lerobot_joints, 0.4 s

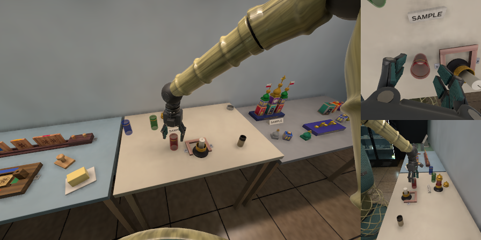R joints 138 0 46 107 -40 -49 67, 609 142 96, 0 0 -100, -1 -100 0, 75. Torso joints 498. Base. Camera 135 17 570, 78 15 -61, 19 -98 0
{"j1.pos": 137.8, "j2.pos": 0.1, "j3.pos": 46.0, "j4.pos": 107.0, "j5.pos": -40.0, "j6.pos": -48.6, "j7.pos": 67.0, "grip.pos": 67, "t1.pos": 497.9, "forward.pos": 0.0, "left.pos": 0.0, "turn_left.pos": 0.0}

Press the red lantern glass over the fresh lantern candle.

{"j1.pos": 136.4, "j2.pos": -0.7, "j3.pos": 44.9, "j4.pos": 107.5, "j5.pos": -40.9, "j6.pos": -46.0, "j7.pos": 67.6, "grip.pos": 32, "t1.pos": 498.8, "forward.pos": 0.1, "left.pos": 0.0, "turn_left.pos": 0.0}
